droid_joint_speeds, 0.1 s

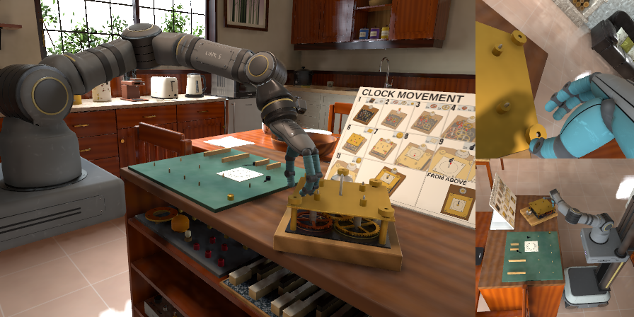R joints -16 68 -81 99 47 47 38, 372 -365 121, 0 0 -100, -29 -96 0, 34, tips 13 16 105, 20 63 105, 5 62 105. Torso joints 594. Base. Camera -99 -719 323, 65 71 -26, 74 -67 1

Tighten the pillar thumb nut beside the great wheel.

[0.52, -0.68, 0.53, -0.14, 0.22, -0.61, -1.62, 0.58, 0.000, 0.000, 0.000, 0.000, 0.000, 0.000, 0.000, 0.000, 0.000, -0.002, 0.000, 0.000, 0.00]
